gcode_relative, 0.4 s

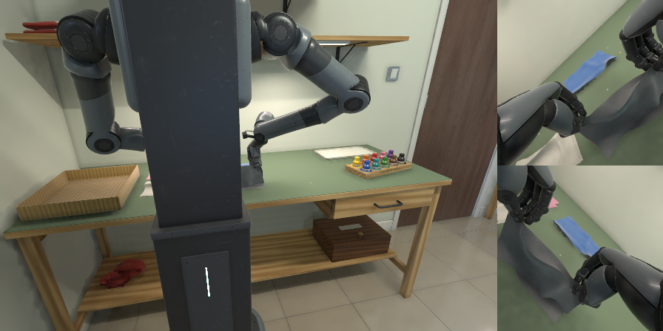R 401 -236 93, -13 -2 -99, 98 16 -14, 0, tips 19 38 121, 24 53 122, 6 48 124, -13 47 121. L 410 -60 104, -13 1 -99, -99 11 13, 0, tips 17 -45 121, 25 -59 123, 6 -55 124, -13 -53 121. Base. Camera -621 -20 489, 92 -17 -36, -19 -98 -2

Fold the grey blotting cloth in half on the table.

T1 G91 G1 X28.1 Y-0.3 Z-22.2 A-1.3 B5.8 C0.0 S0.0
T2 G91 G1 X31.9 Y-0.8 Z-25.7 A0.5 B5.8 C0.0 S0.0
